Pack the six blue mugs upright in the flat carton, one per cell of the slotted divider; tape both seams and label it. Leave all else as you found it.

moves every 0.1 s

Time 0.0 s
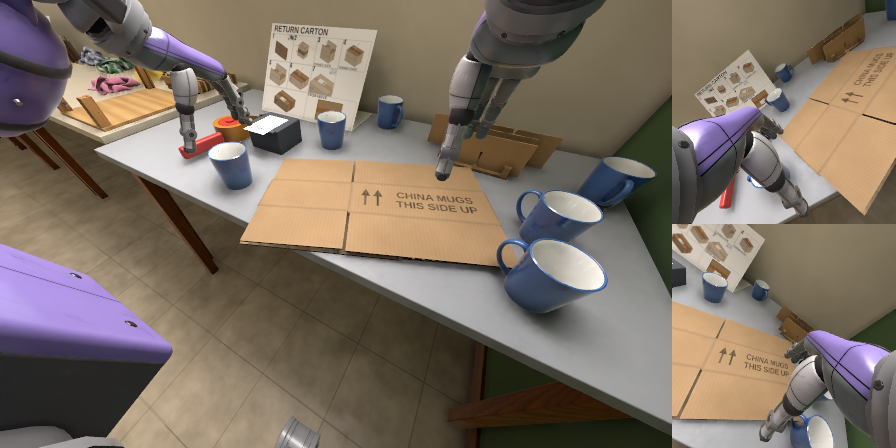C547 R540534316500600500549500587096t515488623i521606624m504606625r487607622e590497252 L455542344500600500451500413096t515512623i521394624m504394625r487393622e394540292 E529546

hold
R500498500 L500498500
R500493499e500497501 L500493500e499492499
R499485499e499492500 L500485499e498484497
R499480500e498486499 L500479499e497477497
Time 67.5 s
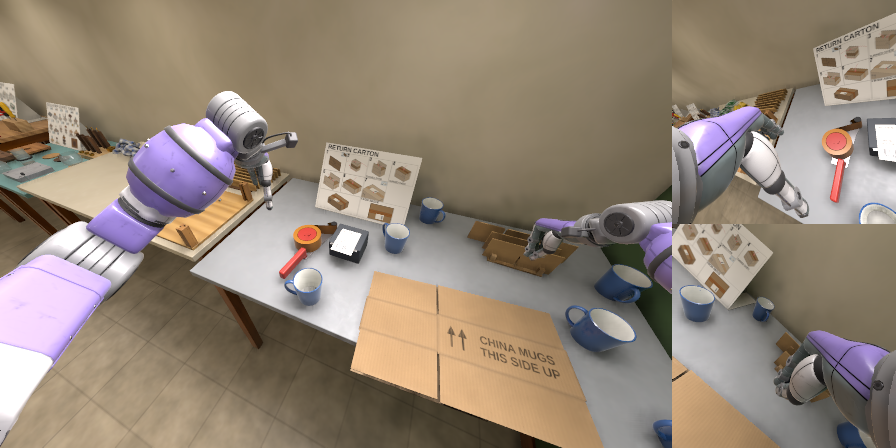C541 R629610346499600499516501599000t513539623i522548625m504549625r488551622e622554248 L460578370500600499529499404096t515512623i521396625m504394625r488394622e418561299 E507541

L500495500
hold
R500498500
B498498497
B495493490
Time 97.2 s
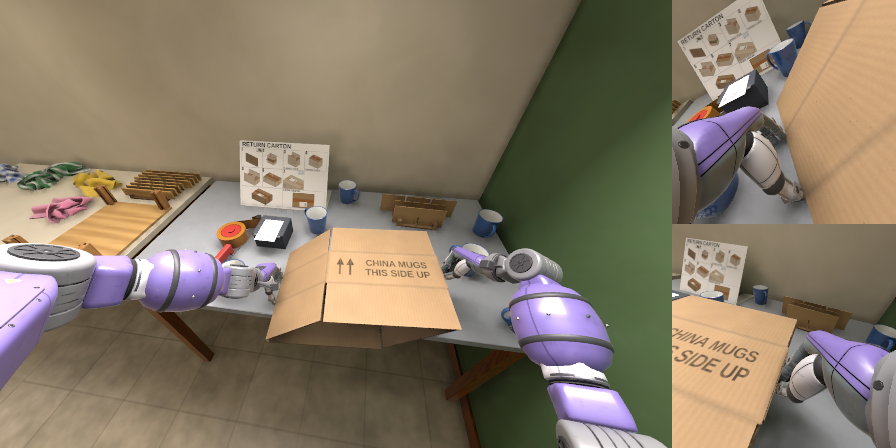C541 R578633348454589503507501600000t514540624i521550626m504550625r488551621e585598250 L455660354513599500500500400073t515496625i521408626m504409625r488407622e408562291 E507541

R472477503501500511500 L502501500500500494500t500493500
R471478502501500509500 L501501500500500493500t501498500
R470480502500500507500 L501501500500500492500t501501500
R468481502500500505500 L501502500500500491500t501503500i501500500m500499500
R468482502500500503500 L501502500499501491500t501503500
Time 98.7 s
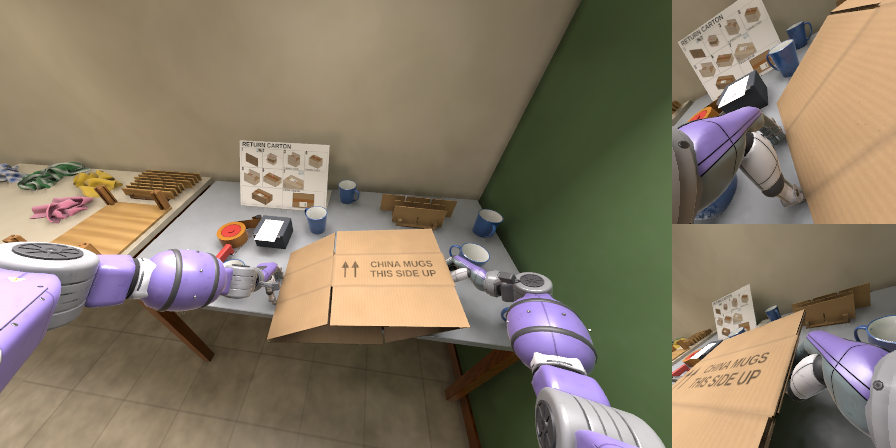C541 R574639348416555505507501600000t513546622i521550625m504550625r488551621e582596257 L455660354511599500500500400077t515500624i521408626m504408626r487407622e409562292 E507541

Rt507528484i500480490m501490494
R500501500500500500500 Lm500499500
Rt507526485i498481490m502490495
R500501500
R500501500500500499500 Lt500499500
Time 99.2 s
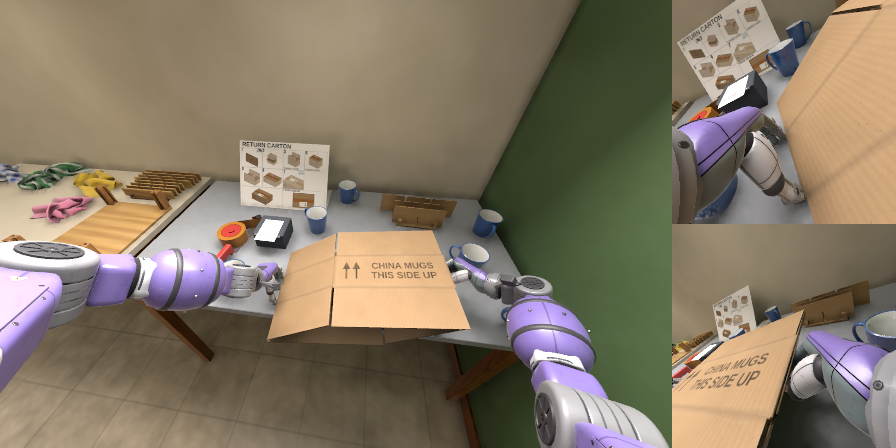C541 R574639349416554505507501600000t512549621i521547624m502550625r488551621e582595259 L455660354511599500500500400077t516500624i521408626m504407625r487407622e409562292 E507541

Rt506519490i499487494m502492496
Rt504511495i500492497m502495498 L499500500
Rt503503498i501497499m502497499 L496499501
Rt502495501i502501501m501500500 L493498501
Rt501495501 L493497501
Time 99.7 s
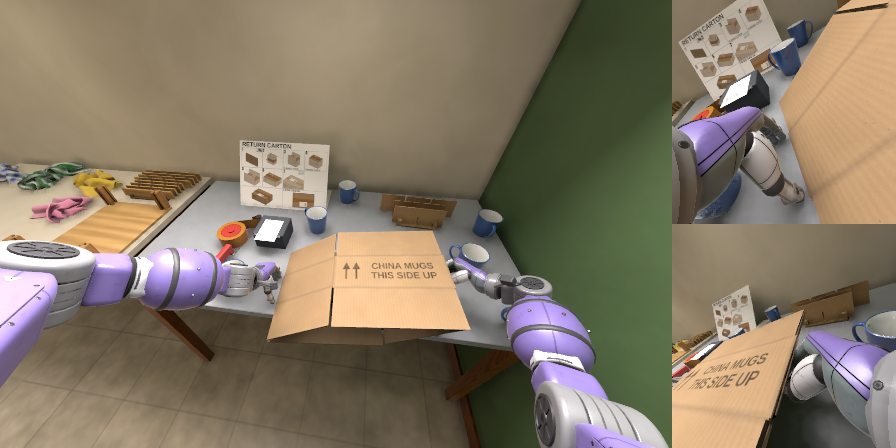C541 R574639348416554505507501600000t513545621i522550625m503551625r488551621e582595259 L453660354511599500500500400077t515499624i521408626m504407626r487407622e408561292 E507541

Ri500501500 L495498501
hold
Rt501498500 L499500500m500501500
hold
hold
hold
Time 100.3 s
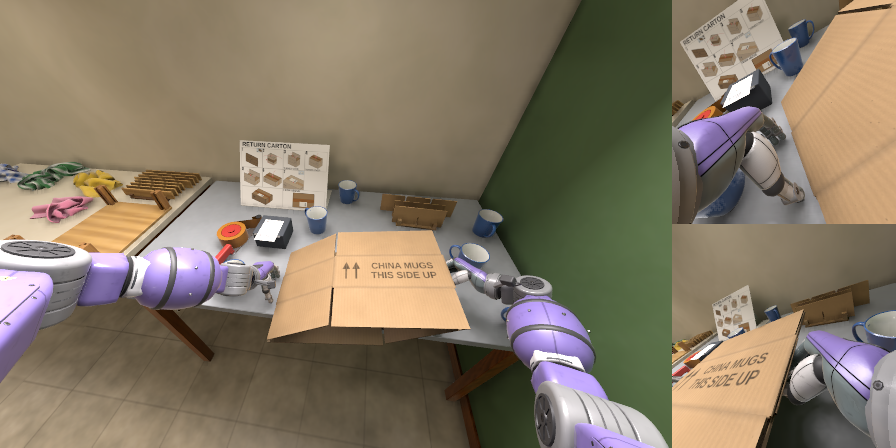C541 R574639348416554505507501600000t513544621i522550625m503551625r488551621e582595259 L452659355511599500500500400076t515499624i521408626m504408626r487407622e407561292 E507541

L498481490505502498500t500494500i500504500m500505500r500504500
Ri501500501m500499500 L497461480510503496500t500489500i500510500m500511500r500510500
L498455474513503495500t499488500i500511500m500512500r500511500e464485466
L505462471514503494500t499489500i500510500m500511500r500511499e472491468
R500500500 L516475467515504493500t500497500i500504500m500505500r500505499e481501472
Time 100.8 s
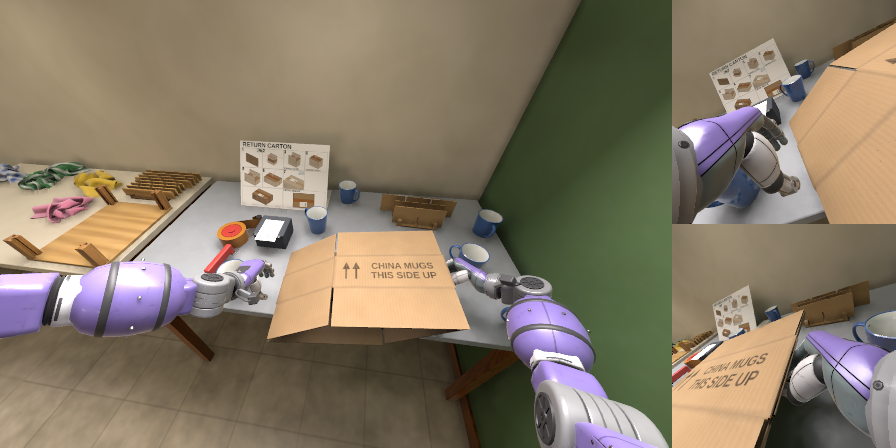C541 R575639349416554505507501600000t513543621i523550626m503550625r488551621e582595259 L454641344519596519496520402049t515485624i521420626m504422626r487421622e394556279 E507541

Ri499499500 L524484463516504493500t500498500i500505500m500503500r500504500
Rm501499500 L528487461517505493500i500502500
L528488460517505492500t501489499i500507499m500504499
Rt500500501 L528488461517504492500t500499500i500501500m500501500
Rm500499499 L529488460518504492500t500501500
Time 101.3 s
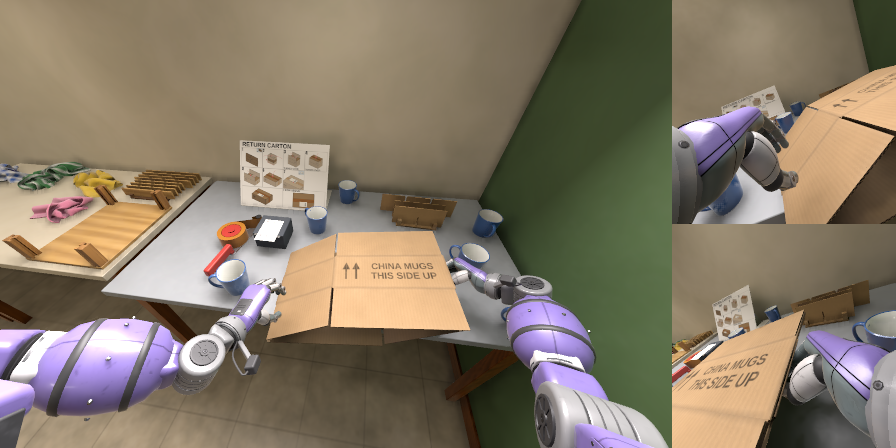C541 R574639348416554505507501600000t513543622i523550626m504550626r488551621e582595259 L468634324533583545493550414040t515480624i521425625m504425625r487423622e390562268 E507541

L529489460517505492500t500504500i500498500m500498500e508522494
L530490461517505492500t500501500m500499500
L535495466517505492500
L539502472517504492500
Ri499498500 L541506477517504493500e534541502
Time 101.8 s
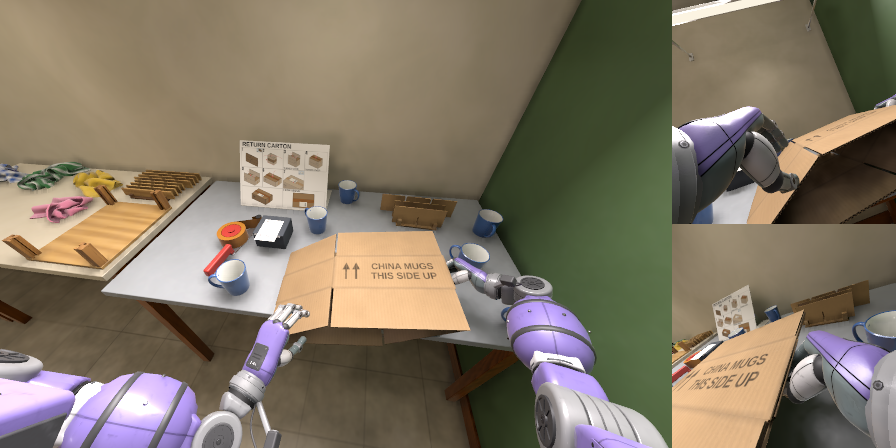C541 R574639348416554505507501600000t513543622i523550626m504550625r488551621e582596259 L486630307547560564495575434044t515483624i521424625m504424625r487423622e398578266 E507541

L542507480517505493500e537538502
Rt500501500 L544507486514504494500e539534502
Rt500501500 L545506493511503495500e539530503
L547504504e538523506
L546502512e537518508
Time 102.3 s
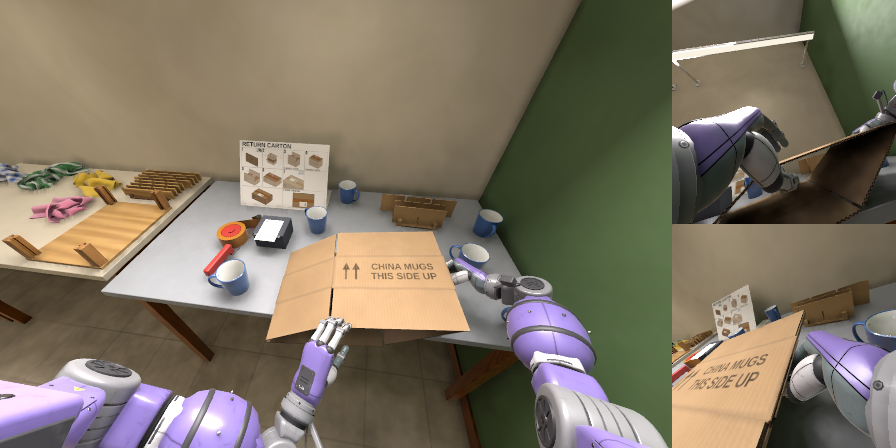C541 R574639348416554505507501600000t513543623i522550625m504550625r488551621e582596259 L511632304555542572499587450044t515483624i521424625m504424625r487423622e419595267 E507541

L529500511
L509501503
L500500500
hold
hold
hold
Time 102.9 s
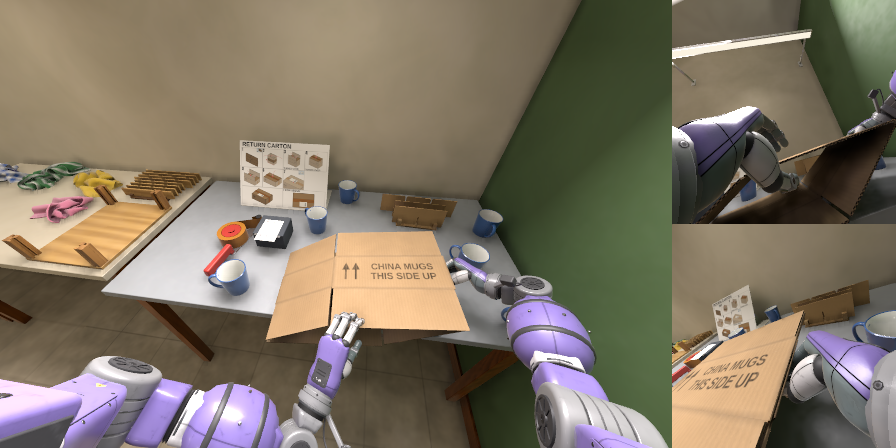C541 R574639348416554505507501600000t513543623i522550625m504550625r488551621e582595259 L516632306555543572499586450044t515483624i521424625m504424625r487423622e425597269 E507541

L499500508500502500500
L498499517500504500500
L499500523
Rt500500499 L501502525
L502503525
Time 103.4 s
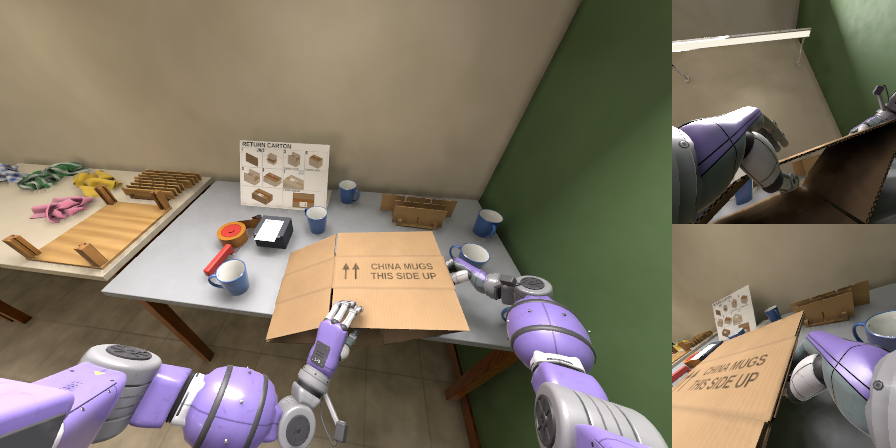C541 R574639348416554505507501600000t513543622i522550625m504550625r488551621e582595259 L516633315557543570497586450044t515483624i521424625m504424625r487423622e424595273 E507541

Ri501500500 L502503523
L501501515
L500500505
hold
hold
Ri499500500
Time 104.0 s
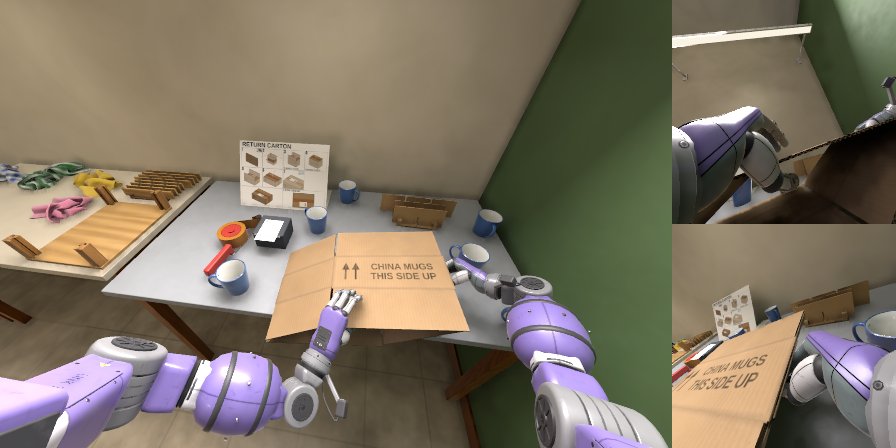C541 R574639348416554505507501600000t513542622i523549625m504550625r488551621e582595259 L516633321557543570497586450044t515483624i521424625m504424625r487423622e425594275 E507541

Rt500501500
Lt500495500i500505500m500505500r500505500
hold
Lt500495500i500505500m500505500r500505500
Lt500496500i500505500m500505500r500506500
Lt500496500i500505500m500505500r500506500
